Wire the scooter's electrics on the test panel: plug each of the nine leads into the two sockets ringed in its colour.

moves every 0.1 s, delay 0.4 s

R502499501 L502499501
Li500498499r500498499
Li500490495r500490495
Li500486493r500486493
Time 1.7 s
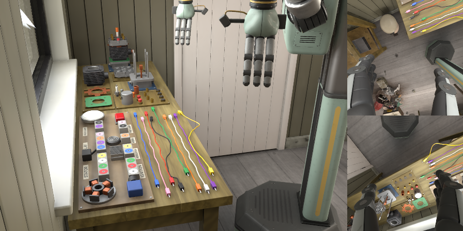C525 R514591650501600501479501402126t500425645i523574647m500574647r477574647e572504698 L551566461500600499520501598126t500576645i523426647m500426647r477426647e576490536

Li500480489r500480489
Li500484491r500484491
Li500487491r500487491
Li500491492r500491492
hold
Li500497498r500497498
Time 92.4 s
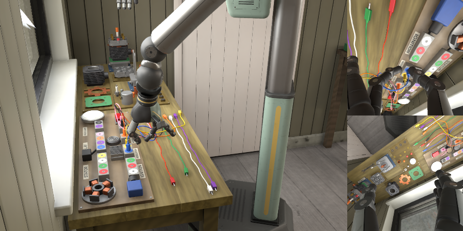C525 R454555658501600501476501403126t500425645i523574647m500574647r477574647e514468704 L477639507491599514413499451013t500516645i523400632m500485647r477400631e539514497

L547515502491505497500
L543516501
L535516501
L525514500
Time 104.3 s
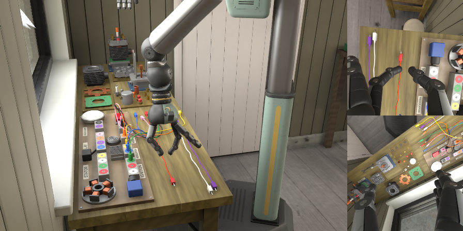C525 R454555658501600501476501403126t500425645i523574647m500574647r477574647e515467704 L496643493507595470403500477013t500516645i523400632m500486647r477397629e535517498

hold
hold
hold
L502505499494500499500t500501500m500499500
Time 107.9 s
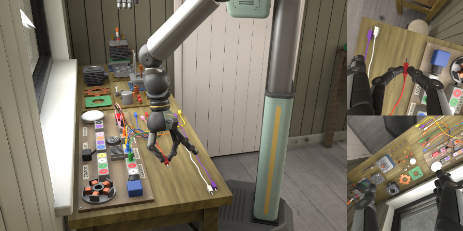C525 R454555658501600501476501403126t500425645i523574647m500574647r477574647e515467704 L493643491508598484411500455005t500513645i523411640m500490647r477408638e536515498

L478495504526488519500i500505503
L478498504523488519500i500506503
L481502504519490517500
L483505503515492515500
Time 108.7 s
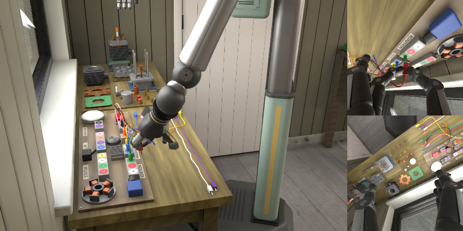C525 R454555658501600501476501403126t500425645i523574647m500574647r477574647e515467704 L475639495459580543430503428005t500513644i523420644m500490647r477413642e541514497

L500516504
L502509502t500480490i500501501m500533479r500499499
Lt500486494i500503501m500525487
Lt500490496m500520490
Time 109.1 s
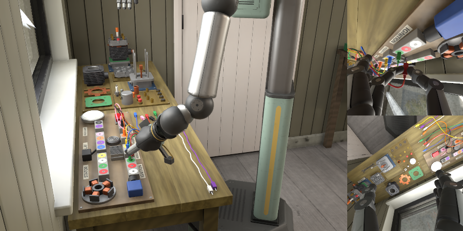C525 R454555658501600501476501403126t500425645i523574647m500574647r477574647e515467704 L469645496445567549436504423005t500513644i523422645m500490647r477413641e532531500

Li500501500
Lt500489495
hold
L500499501501500499500
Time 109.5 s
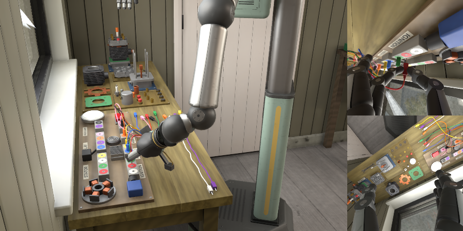C525 R454555658501600501476501403126t500425645i523574647m500574647r477574647e515467704 L469649497444566550436503423005t500513644i523424646m500490647r477416643e531539503

L500501502503500497500
L501503502504500497500
L501503501
L502503502
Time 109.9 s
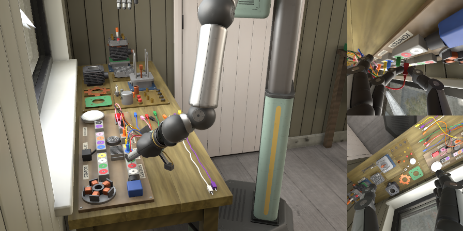C525 R454555658501600501476501403126t500425645i523574647m500574647r477574647e515467704 L469649497444566550436504423006t500514645i523424646m500490647r477417644e531539503

L501503502
L501503502
L501504501t500488495i500498500r500495497
L502504501t500485494m500524488
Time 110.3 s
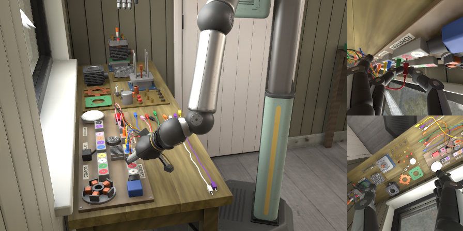C525 R454555658501600501476501403126t500425645i523574647m500574647r477574647e515467704 L469650497446566552437509423006t500514645i523424646m500490647r477417644e530544504

L501503502t500483492m500527485
Lt500480491m500531482
Lt500478489i500500499m500534479
Lt500476487m500537475r500498499
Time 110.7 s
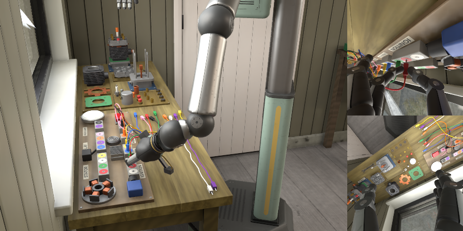C525 R454555658500600501476501403126t500425645i523574647m500574647r477574647e515467704 L469652497445565552437508423006t500514644i523423645m500490647r477416643e531547505

L501503502t500475487m500538474
L501505502
L501508502t500476487
L500508502
L501509503
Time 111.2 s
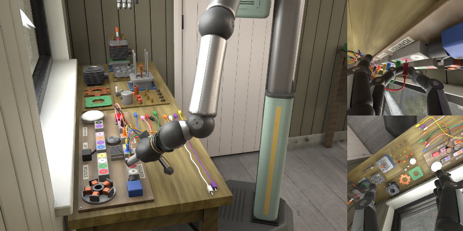C525 R454555658501600501476501403126t500425645i523574647m500574647r477574647e514468704 L469652497445565552437508423005t500513644i523423645m500490646r477413641e531548506

L501511503
L500513503
L500514503
L501515504e502519509
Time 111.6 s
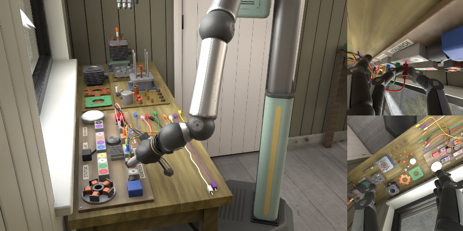C525 R455555658500600501476501403126t500425645i523574647m500574647r477574647e514468704 L469654497445565552436508423005t500512644i523422645m500490646r477411640e532552507

L501515504e501515508
hold
hold
hold
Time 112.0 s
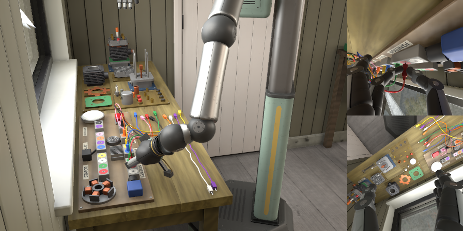C525 R455555659500600501476501403126t500425645i523574647m500574647r477574647e514468703 L469654496445565552436507423004t500511643i523422644m500489646r477411640e533556508

L502505502
L502499502
L502498502
L502497501
